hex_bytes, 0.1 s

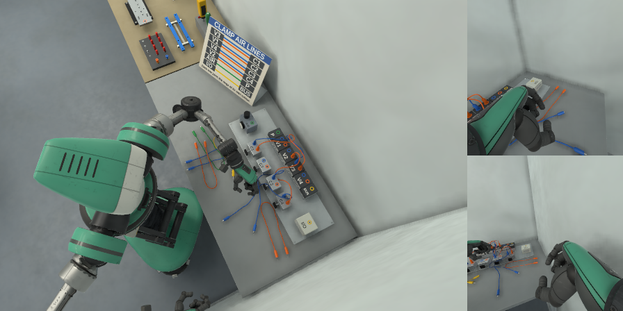R -117 1103 -62, 25 71 66, 97 -19 -17, 13, tips 17 27 107, 17 67 108, 6 43 74, -10 41 66, -22 39 60. L 49 1231 311, -13 83 -54, -95 4 30, 13, tips 17 -27 107, 18 -66 108, 6 -43 75, -10 -40 66, -22 -39 60. Base. Camera 1425, 0 93 37, 100 0 0

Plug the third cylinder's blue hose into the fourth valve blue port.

800800800800800800DCD8008008008008008008008008008008008008008008008067799337F87DB7ECDEA800800800800800800800800800800800800800800800800800800
